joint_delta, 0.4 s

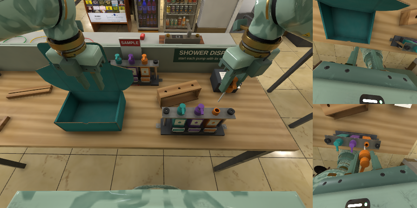R joints 90 50 -68 121 146 -136 -77, 407 -216 1067, 0 -1 -100, 31 -95 1, 31. L joints 99 48 -80 118 139 -123 -71, 416 192 1060, 0 0 -100, -9 -100 0, 36. Torso joints 328. Base. Head 0 55. Camera 142 0 1353, 57 0 -82, 0 -100 0

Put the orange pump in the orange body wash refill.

R428520532528454503369490 L500500500501499500500500 B500500500
